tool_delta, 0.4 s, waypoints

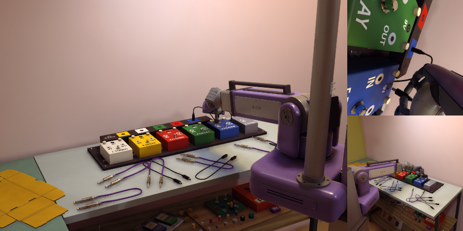R 189 699 1961, 61 49 63, -77 19 60, 0, tips 20 37 104, 19 58 104, 7 32 70, -8 29 64, -17 31 56. Base. Camera 797, -1 34 94, 100 2 0

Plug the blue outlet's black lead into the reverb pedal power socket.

R507501504499502499500t501509495i502493496m500500500r500500499l500500501 B500500500
